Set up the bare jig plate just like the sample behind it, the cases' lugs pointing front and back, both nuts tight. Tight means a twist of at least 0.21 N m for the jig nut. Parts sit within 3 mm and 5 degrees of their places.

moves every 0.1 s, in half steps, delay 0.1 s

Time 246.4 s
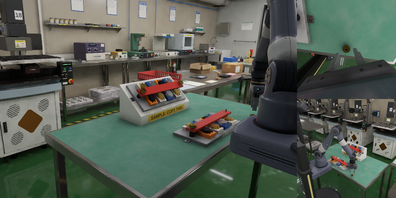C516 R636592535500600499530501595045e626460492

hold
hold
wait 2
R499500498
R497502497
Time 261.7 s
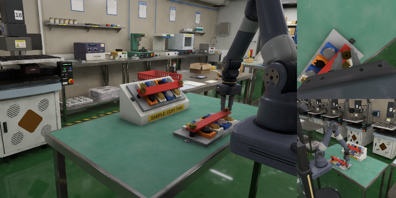C516 R594589519500600500599500516029e602453483

R502500499500622500500
R502500499500620502500
R500500498500620500500
R500500498500620500500
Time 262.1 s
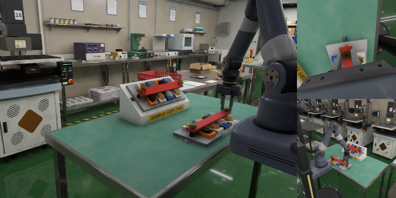C516 R594589519500600500575500434028e602453483

R500500498500620500500
R500500498500620500500
R500500498502620500500
R500500498502620500500
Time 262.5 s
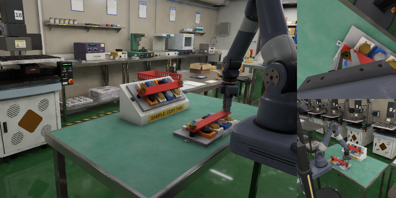C516 R594589519500600500495500400027e602453483

R500500498500618500500
R499500498502620500500
R499500498502600500500
R499500498500566500500
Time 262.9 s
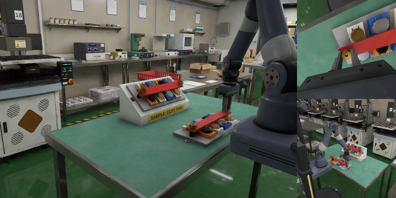C516 R594589519500600500420500440027e602453483

R500500498500534500500
R500500498500512500500
hold
hold
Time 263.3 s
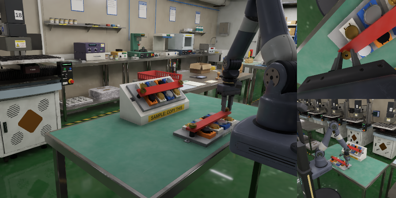C516 R594589519500600500409500459027e602453483

R499500498500500500510
R499500498500500500509
R500500500
hold
R500500500500492500500
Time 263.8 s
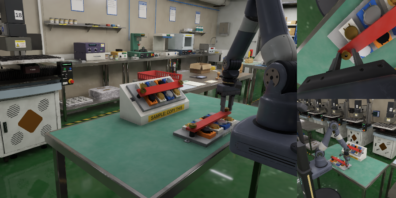C516 R594589518500600500409500459036e602453483

R500500500500466500500
R502498500500436500500
R502498500500408500500
R502500499500388500500
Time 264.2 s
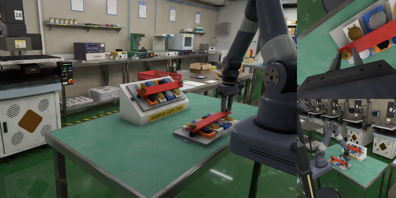C516 R594589519500600500422500438036e602453483

R500500498500384500500
R500500500500382500500
R502498500500380500500
R502498500500382500500
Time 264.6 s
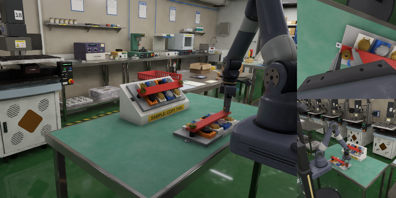C516 R594589519500600500496500400036e602453483

R500500500500382500500
R500500500500380500500
R500500500500380500500
R500498500500380500500
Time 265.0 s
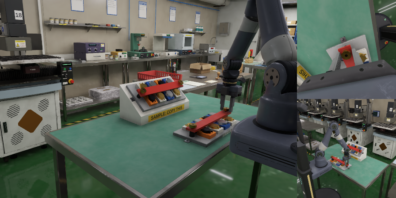C516 R594589519500600500581500442036e602453483

R500500502500380500500
R500500502500382498500
R500500500500382498500
R500498498500382500500
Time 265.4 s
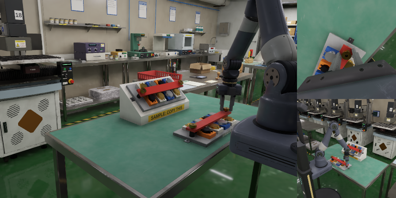C516 R594589519500600501599500517036e602453483

R500498498500380500500
R500500500500380500500
R500500500500378500500
R500500498500380498500
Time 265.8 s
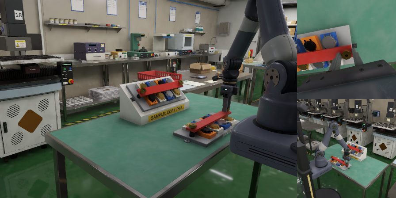C516 R594589519500600501550500587036e602453483

R500500498500382498500
R499500498500382500500
R500498500500380500500
R500498498500382500500
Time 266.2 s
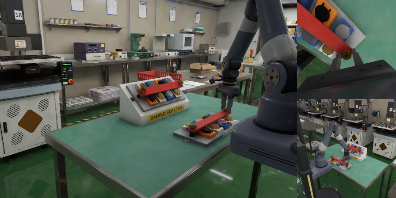C516 R593589519500600500463499593036e602453483

R500500498500382500500
R500500498500390500500
R502500500500420500500
R502500500500450500481
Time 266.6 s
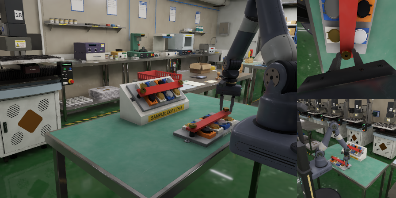C516 R593589519500600500405500533036e602453483

R500500500500476500500
hold
hold
R498498500502508500500
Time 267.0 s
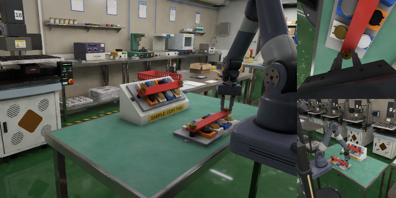C516 R594589519500600500400500509029e602453483

R498498500502536500500
R498498500500566500500
R498498500500594500500
R498498500500614500500
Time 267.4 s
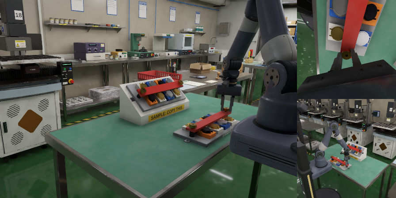C516 R594589519500600501406500533029e602453483

R500498500500622502500
R500498500500620502500
R500498502500620500500
R500498502500620500500
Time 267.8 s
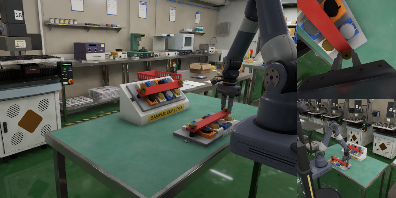C516 R594589519500600500463500593029e602453483

R500498502500620500500
R500498502502620500500
R500498502502620500500
R502498500500620502500
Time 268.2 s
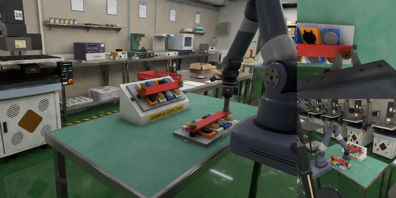C516 R594589519500600500550500587029e602453483

R502498500502618500500
R502498500502620500500
R502498500500620500500
R502498500500620500500
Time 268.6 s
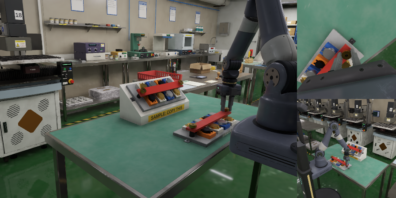C516 R594589519500600500599500516029e602453483

R502498500502620500500
R502498499502618500500
R502498499500618500500
R500498498500618500500
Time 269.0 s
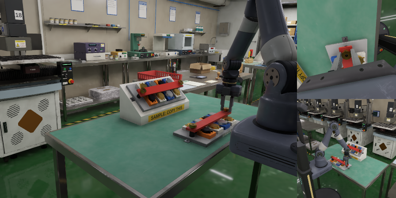C516 R594589519500600500574500433029e602453483

R500498498500618500500
R500498498502620500500
R500498498502620500500
R500498498502618500500
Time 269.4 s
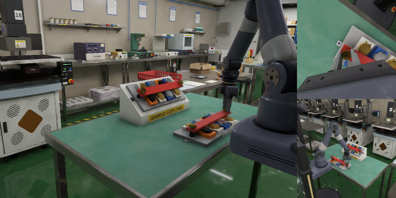C516 R594589519500600500495500400029e602453483

R500498498502618500500
R499498498502610500500
R499498498500582500500
R500498498500548500500
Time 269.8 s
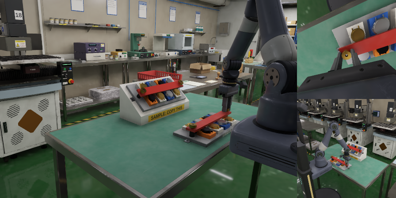C516 R594589519500600500420500440029e602453483

R500498498500522500500
hold
hold
R499498498500500500510
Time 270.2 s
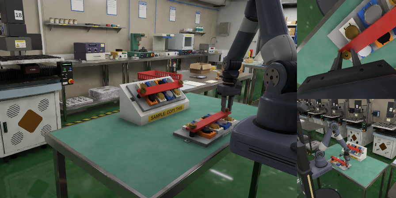C516 R594589519500600500409500459029e602453483

R499498498500500500507
R500498500
hold
R502500500500492500500
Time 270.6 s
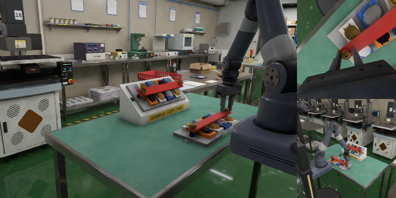C516 R594589518500600500409500459036e602453483

R500500498500466500500
R500500498500436500500
R500500500500408500500
R502500500500390500500
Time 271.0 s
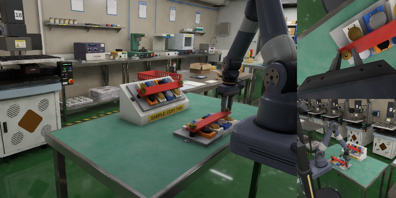C516 R594589518500600500422500438036e602453483

R502498500500382500500
R502498500500378500500
R502500500500380500500
R502500500500380500500
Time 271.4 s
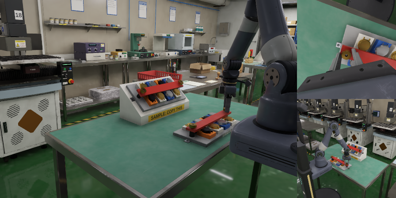C516 R594589519500600500495500400036e602453483

R500500500500382500500
R500498500500382500500
R500498500500382500500
R500500500500380500500
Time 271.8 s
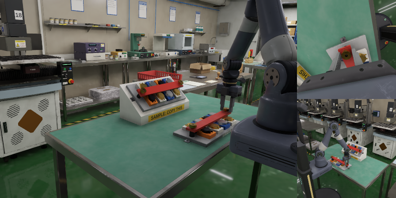C516 R594589519500600500582500443036e602453483

R500500500500382500500
R500500500500382498500
R500498500500380498500
R498500500500380500500
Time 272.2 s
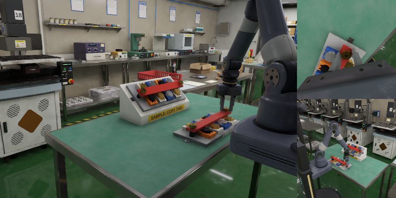C516 R594589519500600501599500516036e602453483

R500500500500380500500
R500500500500382500500
R500498500500380500500
R500498498500382498500
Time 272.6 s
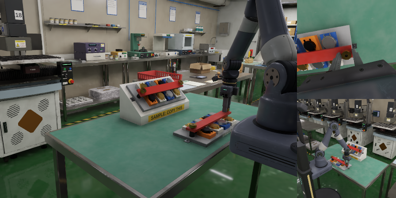C516 R594589519500600501549500587036e602453483

R500500498500382498500
R500500498500382500500
R500500500500380500500
R500498498500380500500
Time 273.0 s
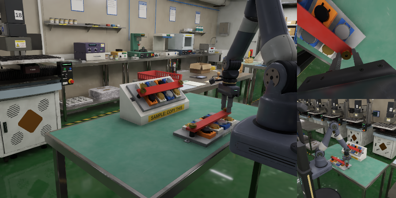C516 R594589519500600501464500593036e602453483

R500500498500382500500
R500500498500390500500
R500500498500418500500
R500498500500452500482
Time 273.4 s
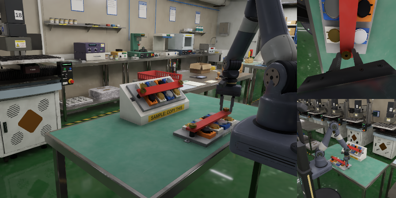C516 R594589519500600500405500532036e602453483

R500498500500478500500
hold
hold
R500500500502508500500
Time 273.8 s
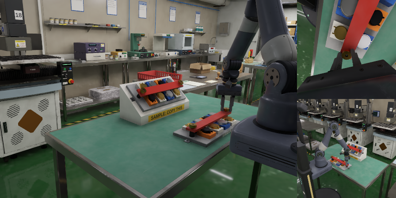C516 R594589518500600500401500510029e602453483

R500500500502534500500
R500500502500564500500
R500500502500594500500
R500500502500612500500
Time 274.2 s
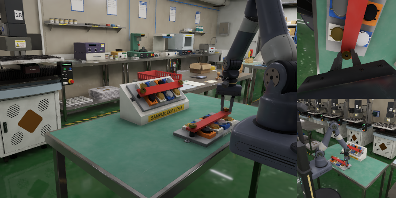C516 R594589518500600500406500534029e602453483

R500500502500618500500
R500500502500618500500
R500500502502620500500
R501500502502620500500
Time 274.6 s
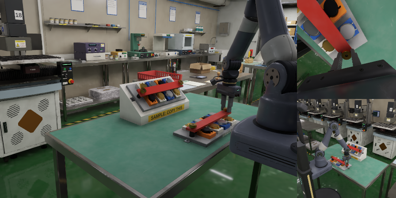C516 R594589519500600500464500593029e602453483

R501500502502622500500
R502500500502618500500
R502500500502620500500
R502500500502620500500
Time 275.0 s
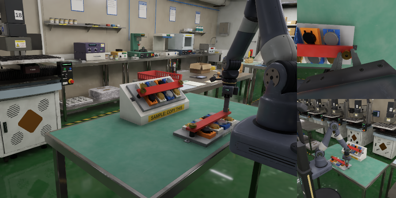C516 R594589519500600500559500581029e602453483

R502500500500620500500
R502500499500620500500
R502500499500620500500
R502500499500618500500
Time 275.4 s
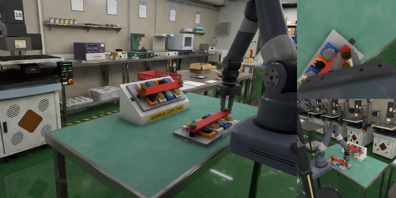C516 R594589519500600500599500515029e602454483

R502500499500618500500
R500500498500620500500
R500500498500618500500
R500500498502618500500
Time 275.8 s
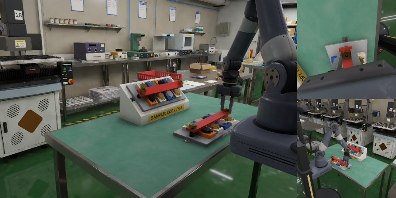C516 R594589519500600500574500433029e602454483

R500500498502618500500
R499500498500620500500
R499500498502620500500
R499498498502618500500
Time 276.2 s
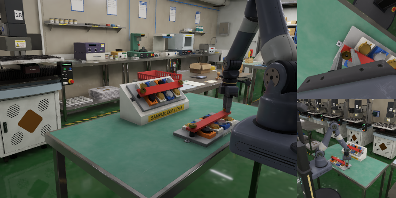C516 R594589519500600500484500401029e602453483

R499498498502620500500
R498498500502610500500
R498498500500580500500
R498498500500550500500
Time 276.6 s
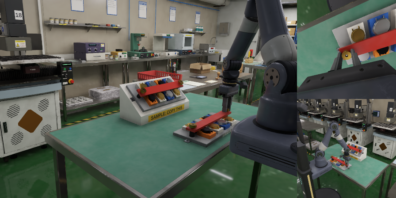C516 R594589519500600500421500439029e602453483

R498498500502524500500
hold
hold
R500500500500500500500
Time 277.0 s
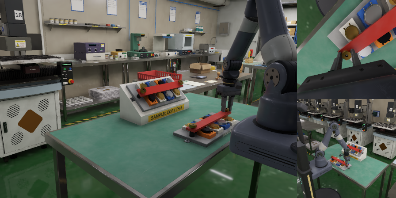C516 R594589519500600501409500460029e602453483

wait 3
R500500500500500500510
R500500500500500500507
hold
hold
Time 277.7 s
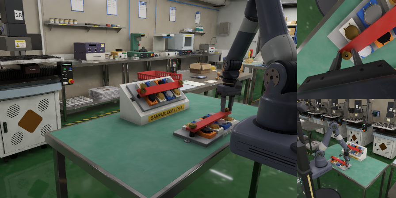C516 R594589519500600500408500460036e602453483

R500498498500496500500
R500498498500470500500
R500498500500440500500
R500500500500414500500
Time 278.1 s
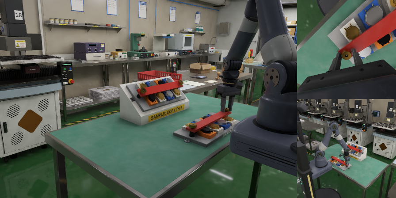C516 R594589518500600500413500451036e602453483

R500500500500396500500
R502500500500390500500
R502498500500386500500
R502498500500386500500
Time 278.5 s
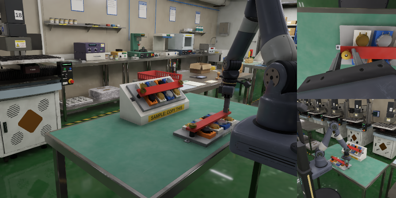C516 R594589519500600500467500406036e602453483

R500500500500386500500
R500500500500386500500
R500500500500386500500
R502498500500386500500
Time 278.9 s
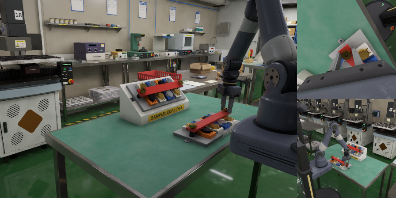C516 R594589519500600500549500413036e602453483

R502500500500384500500
R500500500500386498500
R498500500500388498500
R498498500500388500500
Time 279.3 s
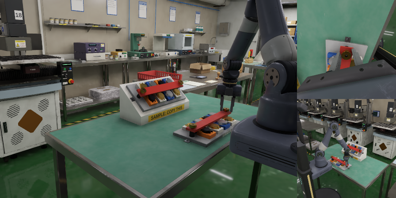C516 R594589519500600500598500481036e602454483

R500498500500390500500
R502500500500416500500
R500500498500448500481
R500500498500474500500
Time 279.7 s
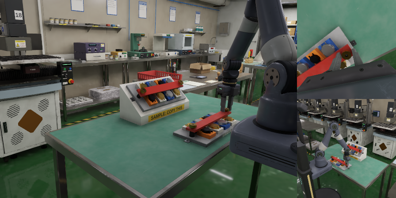C516 R594589519500600501582500557036e602453483

hold
hold
R500500500500504500500
R502500500500528500500
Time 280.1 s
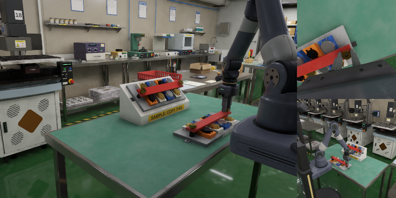C516 R594589519500600501577500563027e602453483

R502500500500558500500
R502500500500580500500
R502500500500590500500
R502500500500592500500
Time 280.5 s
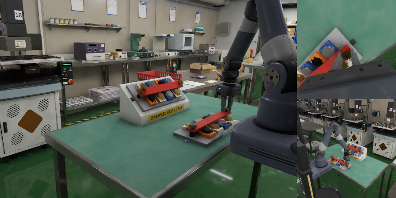C516 R594589519500600501595500530027e602453483

R502498500500592500500
R502498499500594500500
R502498499500594500500
R500498498500596500500
